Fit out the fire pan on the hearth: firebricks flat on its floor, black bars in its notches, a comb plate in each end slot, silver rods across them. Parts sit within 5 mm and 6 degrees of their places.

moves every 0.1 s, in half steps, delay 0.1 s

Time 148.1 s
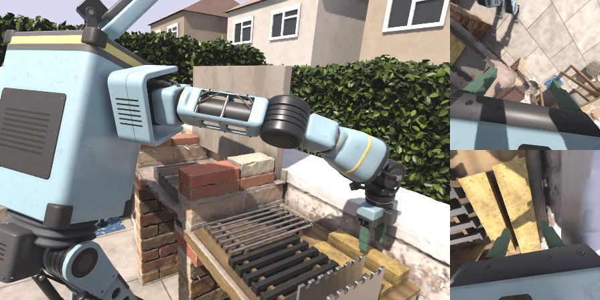C515 R607609414507600501585494552063e533524400 L359530556500600500409500542109e288504545

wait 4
R500502500
R497502501
hold
R500500500
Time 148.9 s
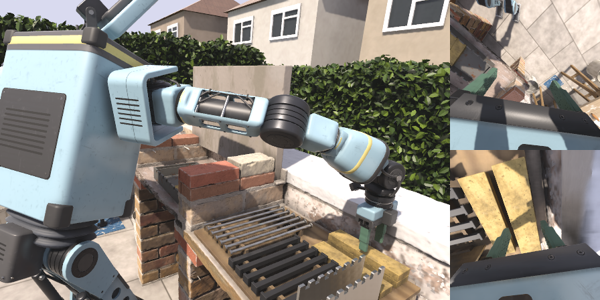C515 R606609415507600501585494552063e533524400 L359530556500600500409500542109e288504545

hold
hold
R500510500
R500520500
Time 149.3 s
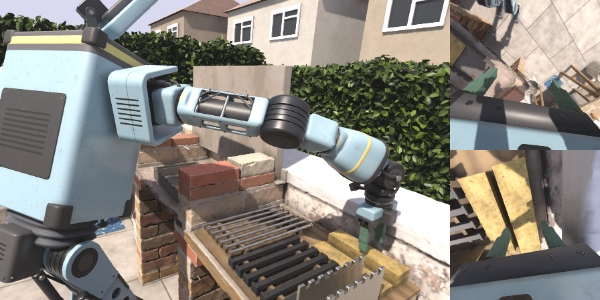C515 R606609415507600502585493552063e533524400 L359530556500600500409500542109e288504545

R501522498
R501520498
R501518498
R500514500
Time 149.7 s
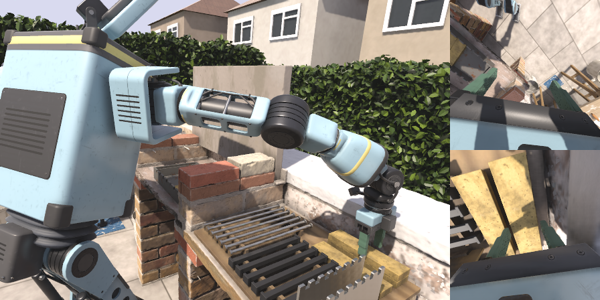C515 R606613414507600501585494552063e534524403 L359530556500600500409500542109e288504545

hold
hold
hold
hold
R499500502500500500460
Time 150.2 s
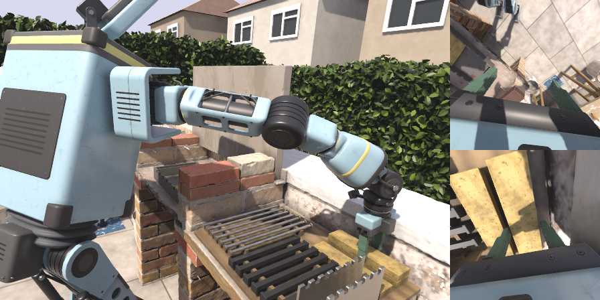C515 R606615414507600502585493552063e535524405 L359530556500600500409500542109e288504545

R499500502500500500460
R500500500500500500460
R500500500500500500490
R500500500500500500490
R500500500500500500490
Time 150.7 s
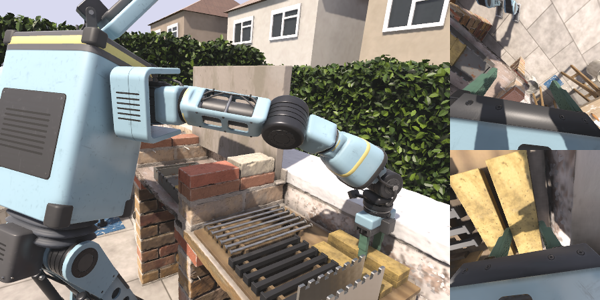C515 R606615415507600502585493552056e535524405 L359530556500600500409500542109e288504545

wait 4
R499478502
R492456507
R468444519502494501500
R446438529502486501500
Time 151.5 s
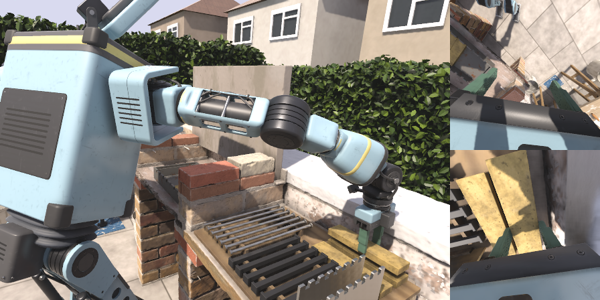C515 R603608416506600501585494553056e531524395 L359530556500600500409500542109e288504545

R433434540500482500500e462484427 Le499500502
R418434549500480500500e463474437 Le499500502
R404436557500476500500e463482444
R397436558500474500500e465498452
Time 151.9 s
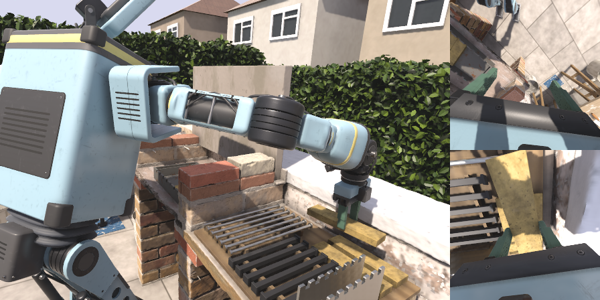C515 R589597425506600502577494563056e525522383 L359530556500600500409500542109e288503545

R397432561502474501500e469498461
R396434560501476503500e478494473
R395436561501476503500e486498485
R396434562501474503500e494500494
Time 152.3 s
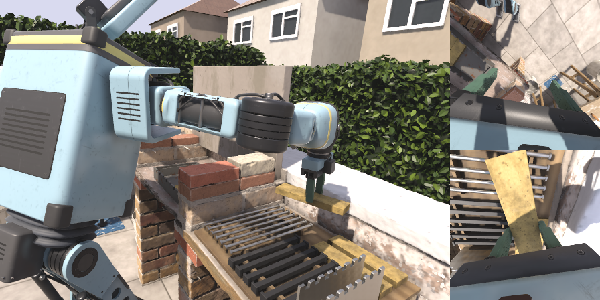C515 R568583438507600503565493576056e518521374 L359530556500600500409500542109e288504546

R394438563501472503500e505500507
R397440569501472503500e517496519
R399452578499474502500e529496533
R404462590499474502500e544494556
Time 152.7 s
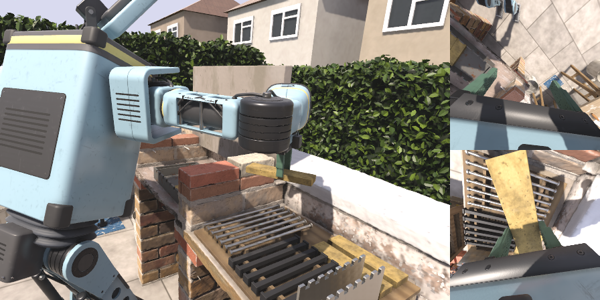C515 R544569454506600505547493588056e520520377 L359530555500600500409500542109e288504546

R410472598500472504500e555496576
R420482606500472504500
R423490612501474503500
R426498614499476502500
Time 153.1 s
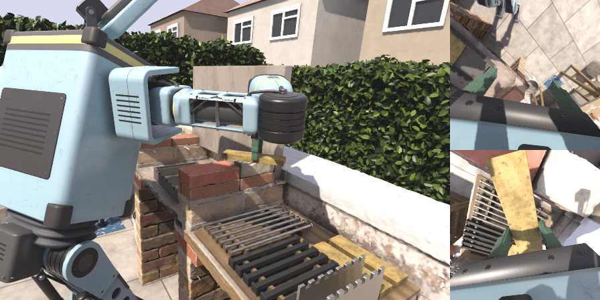C515 R526565477504600505529494595056e532518397 L359530556500600500409500542109e288504546

R430496616500474500500
R431496615502474501500
R432498613502476501500e515490636
R432502613499476502500e503490641
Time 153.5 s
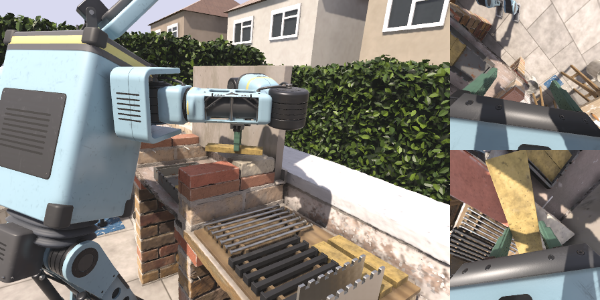C515 R511565502502600506511494599056e539517426 L359530556500600500409500542109e288504546

R429508614500474500500e492494637
R427516610502474501500e480500630
R425526604502476501500e471506622
R422540598502476501500e460514616
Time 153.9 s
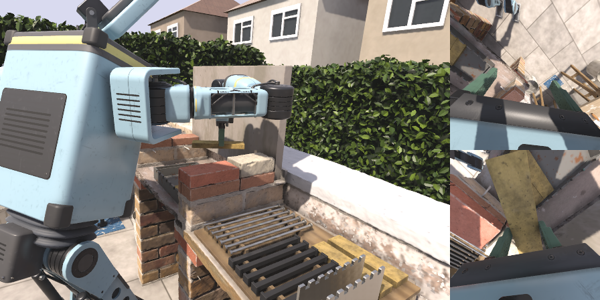C515 R495569525501600506492494600056e535516455 L359530556500600500409500542109e288504546

R422550594502474501500e453522609
R421554591502474501500e448526601
R422564586499476502500e441532597
R422562586500476500500e430532591
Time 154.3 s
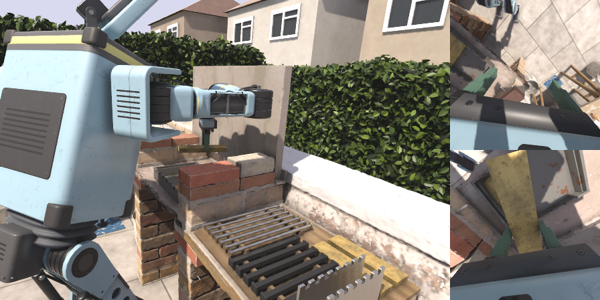C515 R477582545499600506474494596056e523522479 L359530556500600500409500542109e288504546

R422560586502476501500e423532585
R420564585502474501500e414536580
R425562581502476501500e412536571
R434552577502476501500e412530560
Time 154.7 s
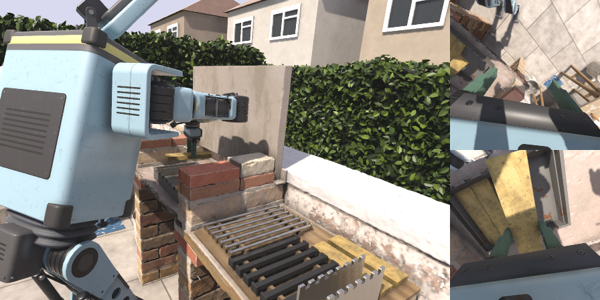C515 R462594561498600506458494591056e509528492 L359530556500600500409500542109e288504546

R450548559502482501500e425528544
R470542536502490501500e449524524
R488534516e472520512
R500522504e491512504
